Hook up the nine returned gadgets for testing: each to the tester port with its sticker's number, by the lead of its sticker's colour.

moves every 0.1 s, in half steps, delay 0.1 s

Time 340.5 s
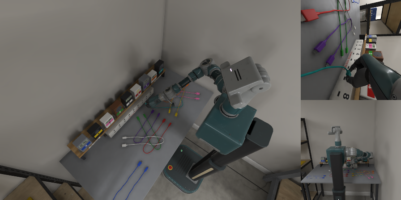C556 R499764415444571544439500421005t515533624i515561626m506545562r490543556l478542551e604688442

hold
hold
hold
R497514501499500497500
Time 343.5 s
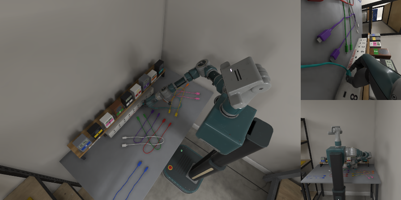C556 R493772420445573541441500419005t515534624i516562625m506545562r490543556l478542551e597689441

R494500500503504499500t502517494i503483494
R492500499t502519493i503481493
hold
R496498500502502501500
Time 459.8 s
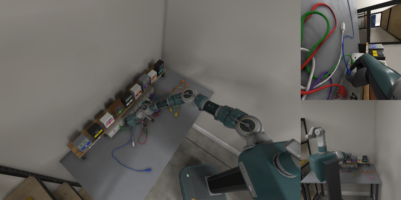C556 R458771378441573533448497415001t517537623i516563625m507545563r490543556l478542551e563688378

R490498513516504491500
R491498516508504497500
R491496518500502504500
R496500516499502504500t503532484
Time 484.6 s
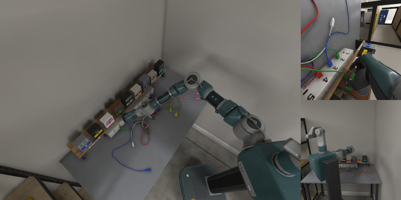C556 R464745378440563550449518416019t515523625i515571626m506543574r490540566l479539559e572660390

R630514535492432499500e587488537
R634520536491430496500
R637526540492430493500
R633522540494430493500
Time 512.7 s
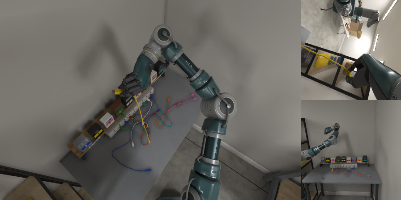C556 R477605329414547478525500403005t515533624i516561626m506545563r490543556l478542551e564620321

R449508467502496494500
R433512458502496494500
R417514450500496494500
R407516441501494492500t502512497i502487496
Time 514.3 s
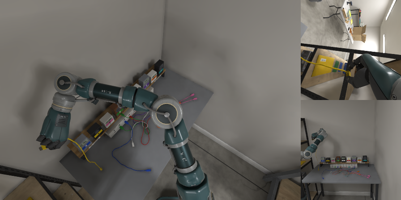C556 R415635291429564471537500407004t513533624i519560626m506545563r490543556l478542551e517606310

R556600484501504498500t507522492i501478491e562524540
R575592480503506499500t505524491i502477490e578524537
R587586477503508499500i503478491e587530537
R592584474501506498500i500477490e588534533
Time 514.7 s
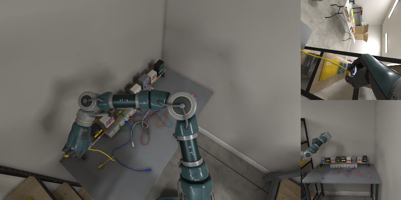C556 R429655288428565475532500405003t514534624i526559626m506545563r490543556l478542551e534612318

R592582474501506498500t506522492i494476489e583530524
R589582475501506496500t509522492e578522514
R589582475501506496500i500476489e574514504
R589582475501508496500e569506495
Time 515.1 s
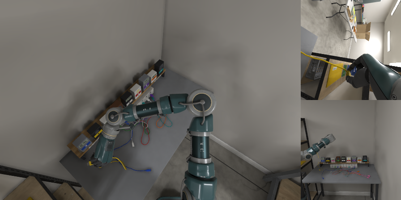C556 R448673284427566479528500404004t517533624i519560626m506545563r490543556l478542551e551616321

R591582478500508496500e564502491
R587580483500508496500t503523491i502477490
R569580495501510498500
R546578508501514498500t500523491i503478491
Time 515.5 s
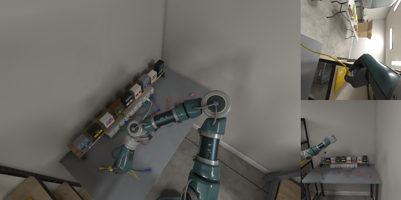C556 R465691281427567484521500402004t521533624i516559625m506545563r490543556l478542551e563618320

R520576525501518496500
R496576542500520496500
R477580558500524496500t498523491
R466582568501528496500
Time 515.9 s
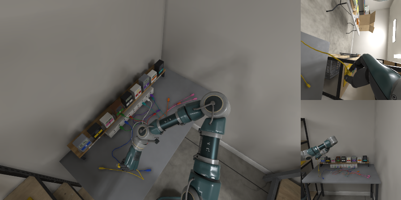C556 R466707290427568495506499400004t520533624i516560626m506545563r490543556l478542551e562625324

R460584572501530498500
R460584572501532498500
R460582572501532498500
R460582572501530498500t498522491i504477490
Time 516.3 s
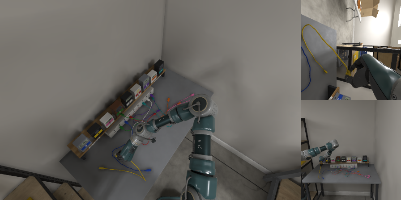C556 R458726307429569511483499401004t519533624i516560626m506545563r490543556l478542551e556638329

R460582572501530498500
R463582576501532498500
R468580580501532498500t505522492i496476489
R476578581500530500500t510520493
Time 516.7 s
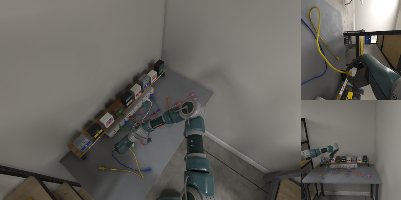C556 R450744325434571527462500407001t509536623i524558626m506545563r490543556l478542551e548652332

R484572582500528500500t513520493
R492564581500528500500
R495554571500524500500
R499544558502520501500i500477490
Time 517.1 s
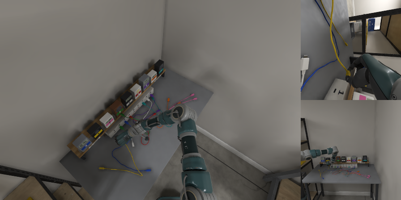C556 R448759342441571538445499416004t518533624i519559626m506545563r490543556l478542551e541662332

R498532542502516501500
R500522528500510500500t502521492i499479491
R501510513500506500500t502519494i497480492
Rt501512496i497487495
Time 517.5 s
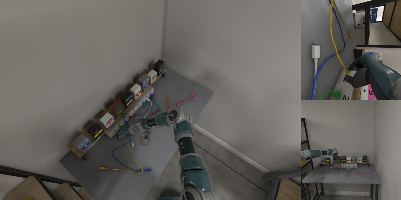C556 R447764350444571543438500421004t520533625i516559626m506545563r490543556l478542551e538666331

Rt499511497i501490497
hold
Rt498512497
hold
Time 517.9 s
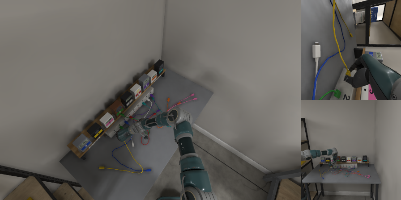C556 R447764350445571543438500421005t519532625i515560626m506545563r490543556l478542551e538666331

R503496499
hold
R503496499
hold
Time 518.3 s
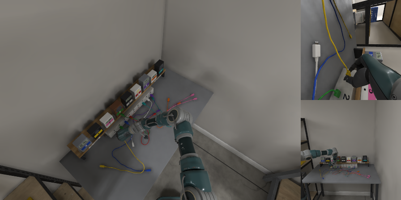C556 R447764350444571543438500421005t518532625i515560626m506545563r490543556l478542551e538666331

hold
Rt499511496i502489496
R503498497
hold
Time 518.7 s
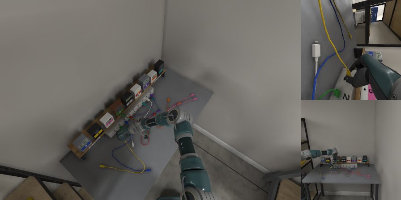C556 R447764350444571543438500421005t517532624i516560626m506545563r490543556l478542551e538666331

hold
hold
hold
R498514499503496499500t499511497
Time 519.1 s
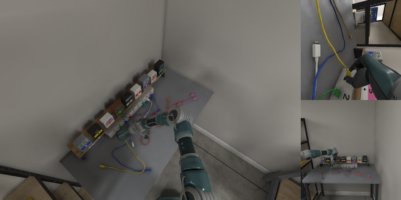C556 R448764350444571543438500421005t516532624i516560626m506545563r490543556l478542551e538666331

R495528502506490496500
R490534504507490494500t499510497i501490497
R486528507506492496500t500510497
R487516506
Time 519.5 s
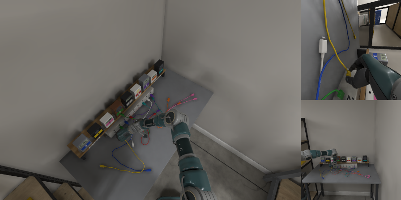C556 R445770351444571543443505418005t515532624i515560626m506545563r490543556l478542551e533671330

R491502505
R497498503
hold
hold
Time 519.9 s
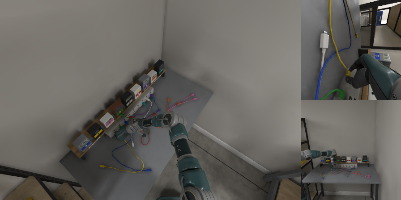C556 R444771353444571543444505417005t515532624i515560626m506545563r490543556l478542551e532673330

hold
R503496497495502502500
R501496498491506505500
R500496500493504506500
R497498501
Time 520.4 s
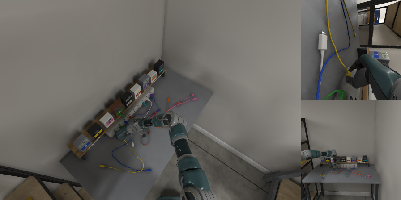C556 R443771353443571541442500419005t515532624i515560626m506545563r490543556l478542551e532674330

R500498504
R503498503
R504498506
R503500508
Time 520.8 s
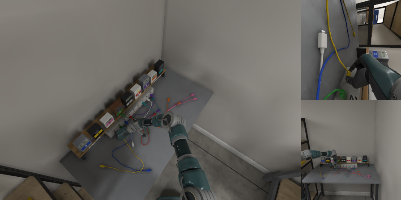C556 R443771354442571541442500419005t515532624i515560626m506545563r490543556l478542551e531674329

R500500504501502498500
R498498499
R495496496503504499500t502511497i502489497
R494496498t501513496i502487496
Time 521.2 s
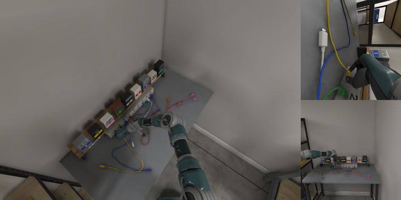C556 R443771354444571542441501419005t515532624i515560626m506545563r490543556l478542551e531674329

R496496499t501515495i502485495
R498498499t501517495i503483494
Rt501518494i503481493
Rt501519494
